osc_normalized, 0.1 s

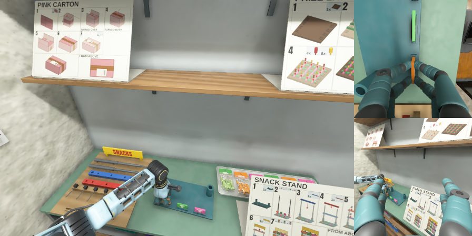R 330 -380 473, 74 67 -5, 67 -74 0, 112, tips 19 -66 131, 19 66 131, -19 66 131, -19 -66 131. L 487 220 60, 6 -7 -100, -99 -11 -6, 0, tips 19 7 131, 19 -9 131, -19 -8 131, -19 8 130. Base. Head 20 32. Camera 135 29 775, 80 29 -53, 34 -94 0

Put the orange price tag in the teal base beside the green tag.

[0.000, 0.000, 0.000, 0.000, 0.000, 0.000, -1.00, 0.000, 0.000, 0.000, 0.000, 0.000, 0.000, 0.000, 0.000, 0.000, 0.000, 0.000, 0.000, -0.001, 0.003, -0.010, -0.004, 0.000, 0.008, 1.00, 0.000, 0.000, 0.000, 0.000, 0.000, 0.000, 0.000, 0.000, 0.000, 0.000, 0.000, 0.000, 0.000, 0.000, 0.000, 0.000, 0.000]
